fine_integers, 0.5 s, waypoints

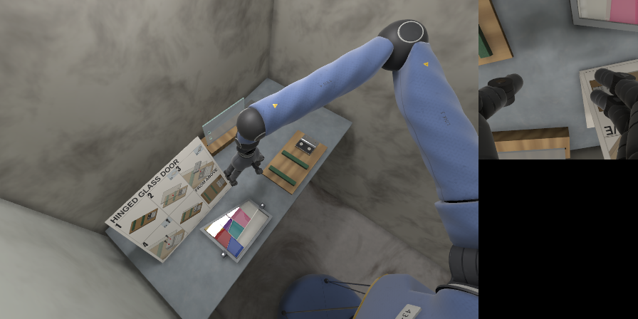R 742 -179 126, 7 1 -100, 27 96 3, 90, tips 0 -57 177, 15 56 178, -15 56 178. Base. Camera 465 131 990, 34 -35 -88, -77 -64 -4
74209,-17935,12561,4278,30463,330,9049,0,-5726,17651,1517,5588,17841,-1517,5558,17828,0,0,0

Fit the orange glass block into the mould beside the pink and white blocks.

79261,-35726,14234,11498,28776,22,9137,0,-5770,17650,1517,5645,17839,-1517,5613,17827,-2,-14,-5
